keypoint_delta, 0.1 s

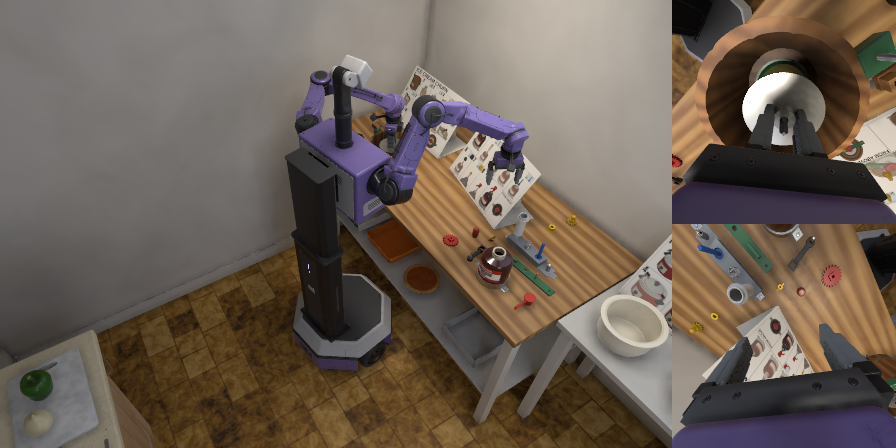R 576 1241 1376, 0 100 0, -100 0 0, 94. L 198 1369 1793, 0 100 0, 34 -1 94, 29. Base. Camera 2335, -3 73 69, 100 4 0

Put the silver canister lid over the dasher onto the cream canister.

R500500500 L500500500506500517494500483 B500500500
